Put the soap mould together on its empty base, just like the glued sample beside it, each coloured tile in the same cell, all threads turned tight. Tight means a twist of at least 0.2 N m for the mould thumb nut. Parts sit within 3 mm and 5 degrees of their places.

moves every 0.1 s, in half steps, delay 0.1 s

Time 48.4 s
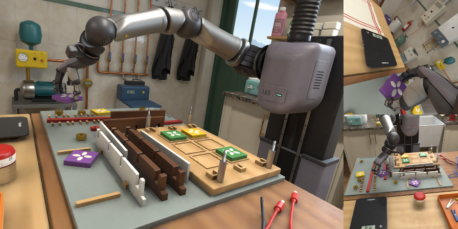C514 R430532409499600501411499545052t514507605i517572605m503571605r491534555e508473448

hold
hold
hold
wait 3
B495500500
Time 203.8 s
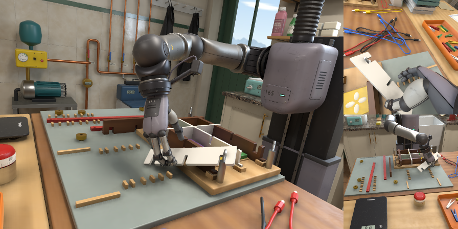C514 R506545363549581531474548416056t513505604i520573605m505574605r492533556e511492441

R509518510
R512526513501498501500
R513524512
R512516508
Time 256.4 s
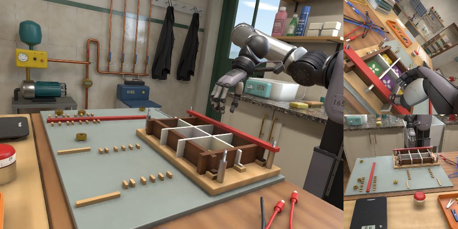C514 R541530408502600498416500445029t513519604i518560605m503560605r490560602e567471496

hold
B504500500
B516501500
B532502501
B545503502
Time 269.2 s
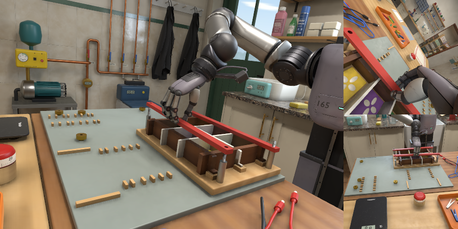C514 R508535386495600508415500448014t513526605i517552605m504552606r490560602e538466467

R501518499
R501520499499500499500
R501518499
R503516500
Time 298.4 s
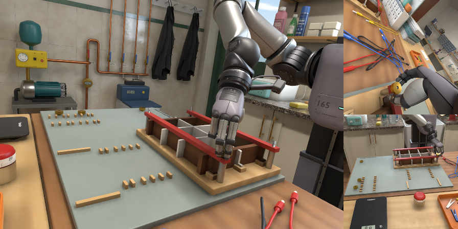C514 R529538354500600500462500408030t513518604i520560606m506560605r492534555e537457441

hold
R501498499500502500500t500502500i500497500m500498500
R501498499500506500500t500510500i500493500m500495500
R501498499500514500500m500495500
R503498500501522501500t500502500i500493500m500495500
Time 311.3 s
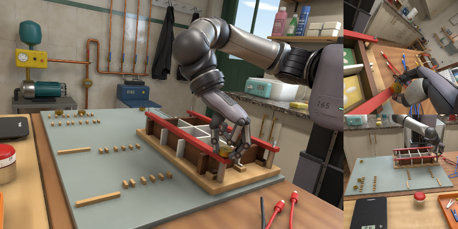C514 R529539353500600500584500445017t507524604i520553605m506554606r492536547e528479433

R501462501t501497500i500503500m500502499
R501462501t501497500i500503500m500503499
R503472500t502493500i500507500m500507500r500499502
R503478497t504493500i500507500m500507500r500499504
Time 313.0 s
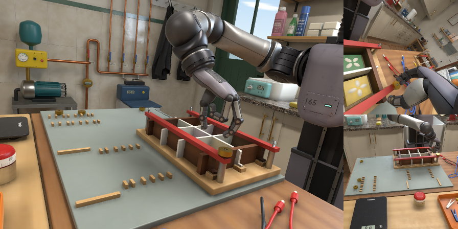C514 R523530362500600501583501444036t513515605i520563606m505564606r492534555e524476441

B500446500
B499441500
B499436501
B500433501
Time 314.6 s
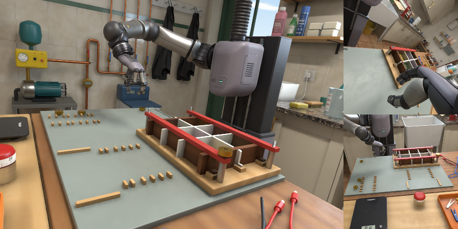C514 R470530444500600500583500445036t513515605i520563606m505564606r492534555e470476522

hold
hold
hold
hold
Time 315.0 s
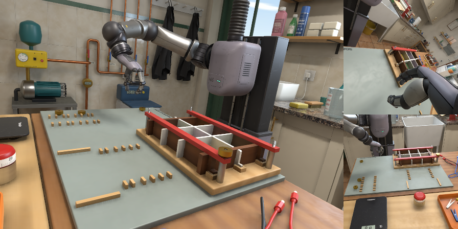C514 R469530445500600501583501445036t513515605i520563606m505564606r492534555e468476525

hold
R501498501500488500500
R503498497500470500500
R504498496500440500500
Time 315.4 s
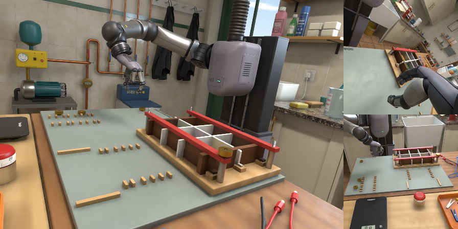C514 R469530446500600500586500448036t513515605i520563606m505564606r492534555e468476525

R503500497500416500500
R503500500500394500500
R501500499501382501500
R504498499503376500500
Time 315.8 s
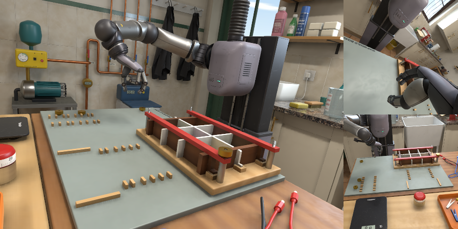C514 R469530445500600500600500499036t513515605i520563606m505564606r492534555e469479514

R504498499503376500500
R504498499503376500500
R503498500501376501500e542472441
R503498500501374501500e544450456
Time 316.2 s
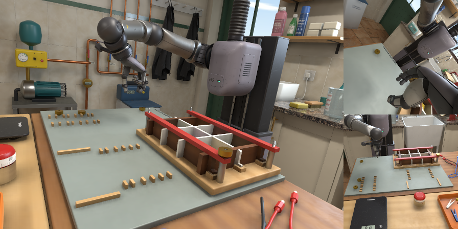C514 R469531445500600500572500569036t513515605i520563606m505564606r492534555e476481497

R503496500501374501500e549428467
R504496499501374499500e555414480
R501498501501376499500e548416497
R500498503501376499500
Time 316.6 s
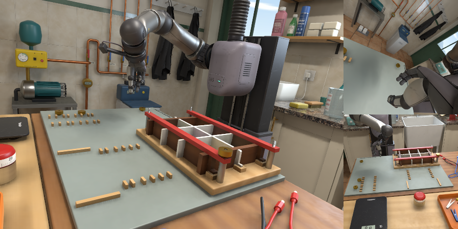C514 R469530445500600500502500600036t513515605i520563606m505564606r492534555e484470491

R500498503500374500500
R496498501500374500500
R492500500500376500500
R470506500500380500500
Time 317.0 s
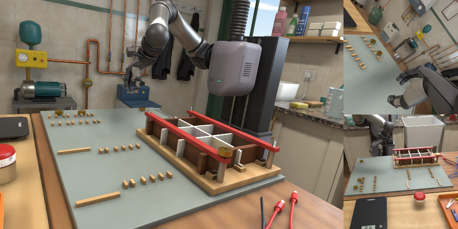C514 R468530445500600500431500572036t513515605i520563606m505564606r492534555e487458496

R448512501500388500500
R416518502500418500500
R395524503500452500500
R379528503500480500500
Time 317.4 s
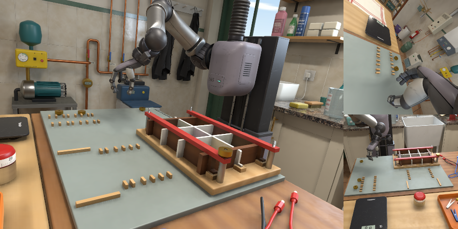C514 R458533445500600500402500518036t513515605i520563606m505564606r492534555e482456509

R375528502
R372528501
R374528503
R374528503
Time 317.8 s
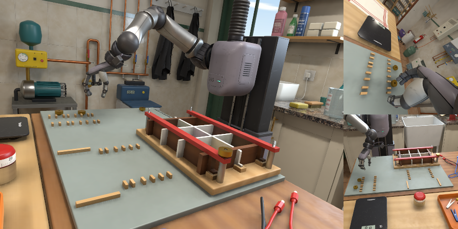C514 R435538445500600501401500512036t513515605i520563606m505564606r492534555e476464511

R375530504
R382536503
R395542503
R432546502
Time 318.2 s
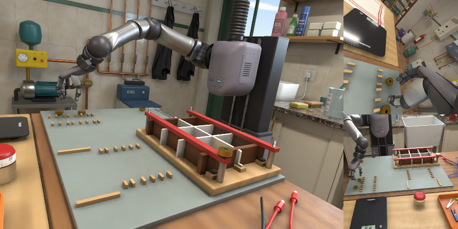C514 R413544446500600501401500512036t513515605i520563606m505564606r492534555e473475507

R467544500
R493530498
hold
hold
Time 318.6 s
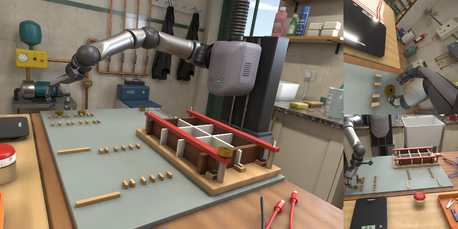C514 R406551446500600500401500512036t513515605i520563606m505564606r492534555e472485503

R503498500
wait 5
R503496500
hold
hold
hold
R504506499
R504516499
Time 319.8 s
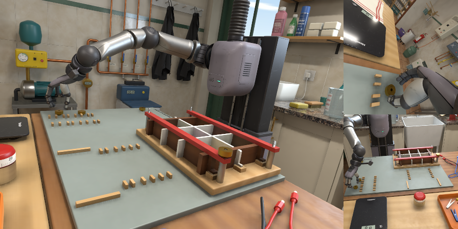C514 R406551446500600500401500513036t513515605i520563606m505564606r492534555e472485503

R507524499
R506522497
R504516499
hold
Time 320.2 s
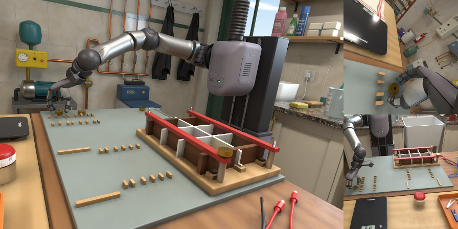C514 R407555446500600500401500513036t513515605i520563606m505564606r492534555e472486502

R503500500
hold
hold
Rt500509500i500494500m500491500
Rt500511500m500489500
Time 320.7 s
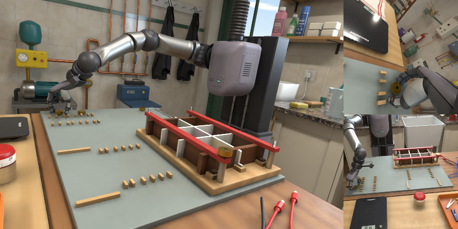C514 R407556446500600500401500513036t513515605i520563606m505563606r492534555e472487502

Rt500505500i500494500m500494500
Rt500502500i500494500m500496500
Rt500506498i500497499m500497498
Rt501513496i499495498m500494497r500500498
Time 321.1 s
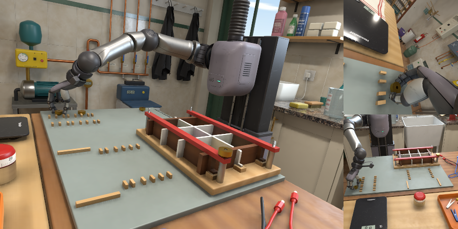C514 R407556446500600500401500513022t513521605i520556606m505555606r492534555e472487502

Rt501516495i499495498m500494497
Rt501514496i499494498r500500497
R503488500i499492498m500493497
R503472500r500500498
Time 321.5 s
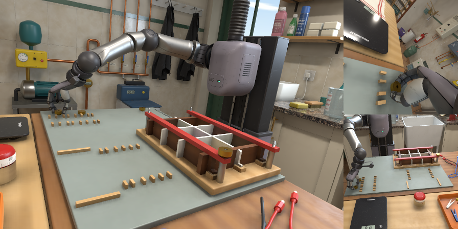C514 R407556446500600500401500513019t513524604i520556605m505554605r492534553e472487502

R503446500r500500498
R503418500
R504400499500498500500t501514496m500493498r500500498
R507390499
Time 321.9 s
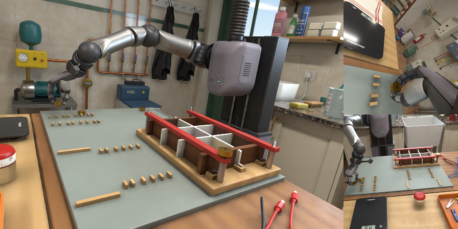C514 R407546446500600500401500513019t513524604i520556605m505554605r492534550e472483503

R523398498500492500500r500501498
R551410497501480499500
R585436496501466499500
R612464496500456500500t501515496r500501499
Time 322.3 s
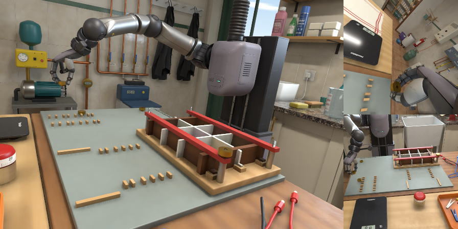C514 R412529445500600500400500505019t513524604i520556605m506554605r492535548e473472508

R626486494500450500500t501517495i499491498m499492497
R634496493500448500500t501519494i499490497m499491496
R635500492501446499500t502520493m499490496r500501499
R634500493501446499500
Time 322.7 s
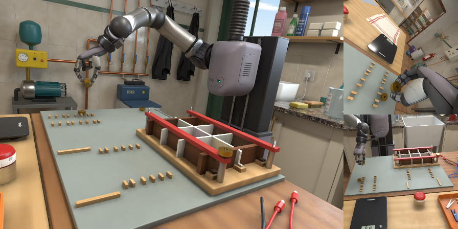C514 R434526445499600500403499475018t513524604i520556605m505554605r492536548e475462520

R634500493500446497500
R634500493500446497500
R634500493500446497500
R635500492501446499500
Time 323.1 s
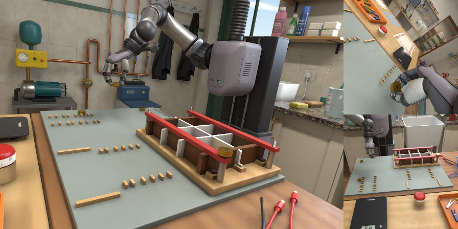C514 R458526444499600500417500444018t513524604i520556605m504553605r492536547e477457528

R635500492500446500500
R635500492500446500500
R632500492500446497500
R632500492500446497500
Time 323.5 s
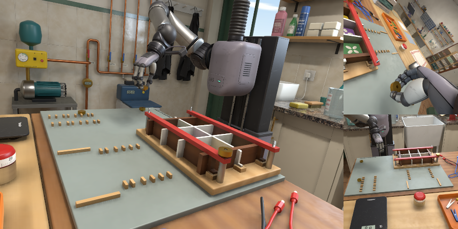C514 R481526443499600500440499420018t513524604i520556605m504553605r492536547e479454530

R632500492500446497500
R634500493501446499500
R628504493501450499500
R621512494501452499500
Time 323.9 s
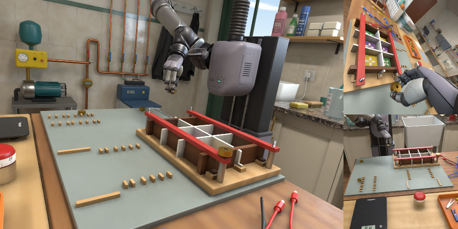C514 R505526442499600500470500405018t513524604i520556605m504553605r492536547e481452527

R592524495499462499500
R554536497499478499500
R523534498t501516495i498491497m500492497
Rt500513496i499492498m501494498
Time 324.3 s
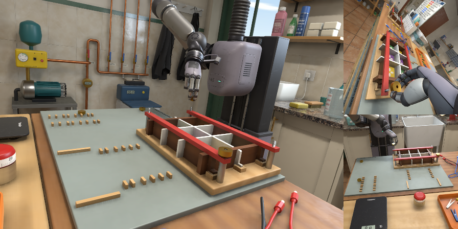C514 R520531441499600500490500400018t513524604i520556605m504553605r492536547e482452519

R501508499
hold
hold
hold
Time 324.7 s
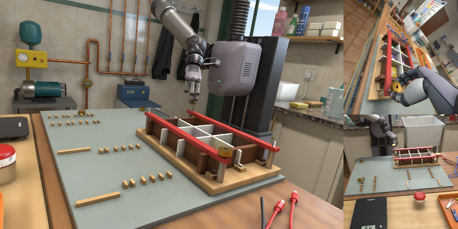C514 R520532441500600500490500400018t512524604i520556605m506554605r492536547e482453517

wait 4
R500500500
hold
hold
hold
R497504500
R494510500t502514496
R494516500
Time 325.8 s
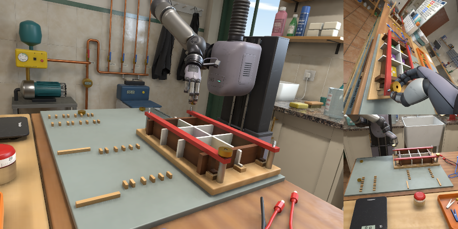C514 R520533441500600500490500400018t512524604i520556605m506554605r492536547e481453518

R497518500
R500520500
R503520500501506501500
R501514501501544501500e506506465
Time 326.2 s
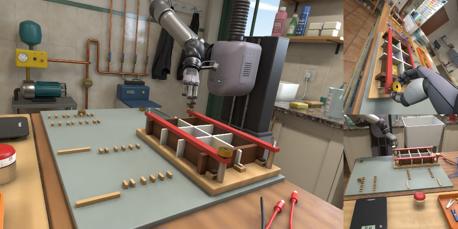C514 R519536441500600500490500400018t513524604i521556605m506554605r492536547e480455517

R503508503501590501500e525496435
R503502503500620500500i498491497m499493497e547486412
R503500503499632501500t501516495i498490497m499492497
R503500503499634501500t502518494i498489497m499491496
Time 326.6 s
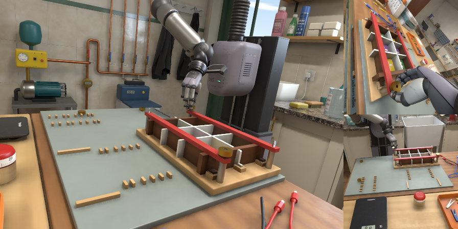C514 R519538441500600501449501414018t513524604i521556605m506554605r492536547e484455507

R503500503500636503500t502519493
R503500503501634501500
R501500501501634501500t502520493
R501500501501632501500
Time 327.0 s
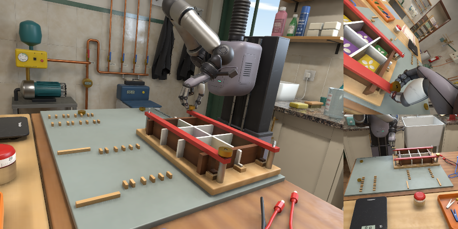C514 R519538442500600500402500480018t513524604i520555605m505553605r492536547e496454491

R501500501501632501500
R501500501501632501500
R501500501499632501500
R501500501499632501500
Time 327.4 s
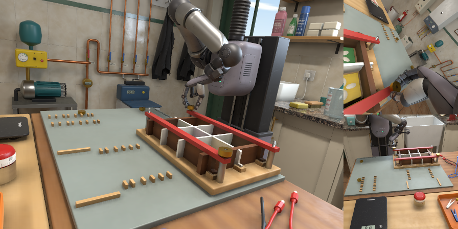C514 R520538441500600501419500559018t513524604i520555605m505553605r492536547e502459481

R500500500500632500500
R500500500500634500500
R500500500500634500500e449532518
R500500500500634500500e430540536
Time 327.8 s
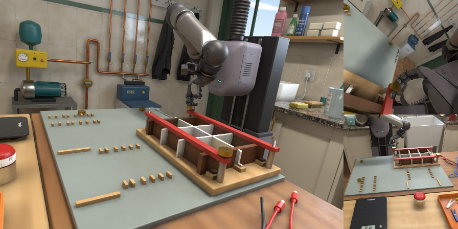C514 R520538441500600500489500599018t513524604i520555605m505552605r492536547e499465479

R499500501500632500500e412550555
R499500501500634500500t502520493m500493498e405554571
R499500501499634501500e410546586
R499500501499634501500e422532596
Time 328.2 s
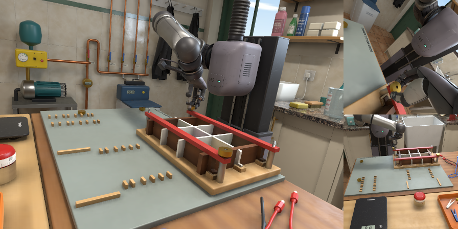C514 R520538440499600501565500576018t512524604i520555605m505553605r492536547e486472487

R497500503497634500500e436514603
R499500501497634500500t505519494i498491497m500493497
R497500503497634500500
R497500503497634500500t505517494i498492497
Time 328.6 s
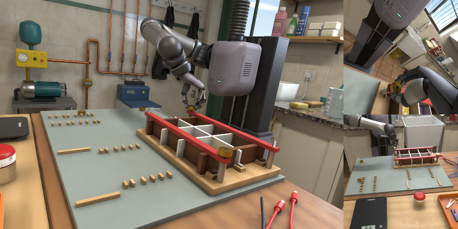C514 R519538440499600501600501502018t511524604i520555605m505553605r492536547e474475504

R498500504497626500500
R500500503497588500500t505519494i499490497m500492497
hold
hold
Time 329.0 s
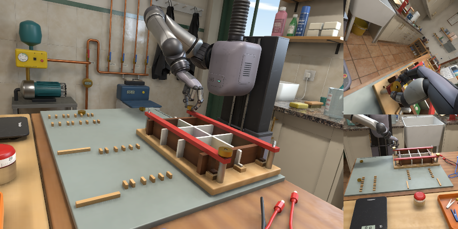C514 R519538441500600501575501433018t512524604i520556605m505554605r492536547e476461515

hold
hold
R503500503499496501500t503515496i498491498m499493498
R503500503499490501500t501505499i499497499m500498499
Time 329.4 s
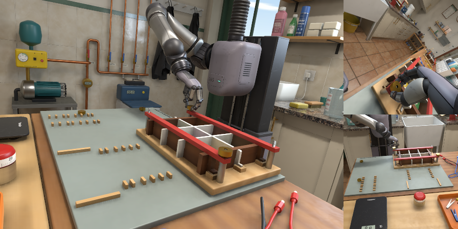C514 R519538441500600501571501429018t513524604i520556605m506554605r492536547e477459516

R503500503499476501500t500499500i500501500m500501500
R501500501499456501500t500498500i500502500m501502500
R503500503499424501500t500497500i500503500m500503500
R501500501500396500500t500496500i500503500m500503500
